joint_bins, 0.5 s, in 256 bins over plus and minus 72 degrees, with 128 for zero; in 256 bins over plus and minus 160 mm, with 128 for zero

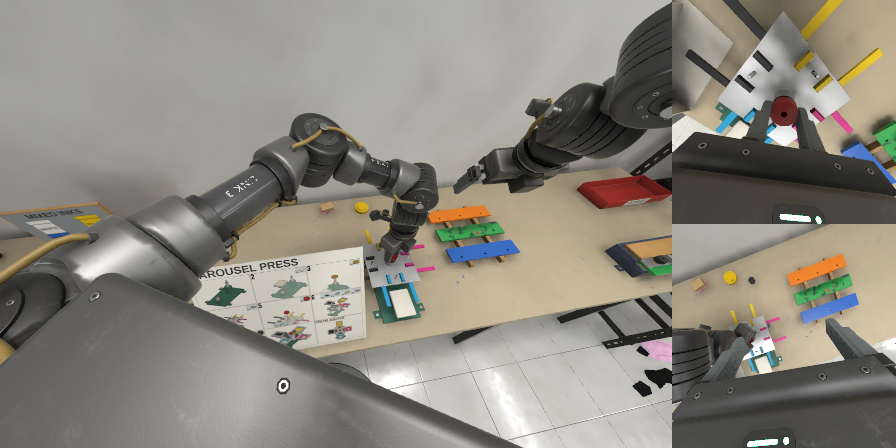R joints 120 27 -107 113 -70 -2 -26, 570 -154 404, 44 10 -89, 37 -93 8, 110. L joints 87 -7 -114 71 -67 4 50, 521 -17 116, 0 0 -100, 87 -49 0, 34. Torso joints 889. Base. Head 20 52. Camera 121 26 729, 58 21 -78, 34 -94 0

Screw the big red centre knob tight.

128 128 128 128 128 128 128 255 137 124 110 133 144 139 40 1 127 128 128 128 128 128
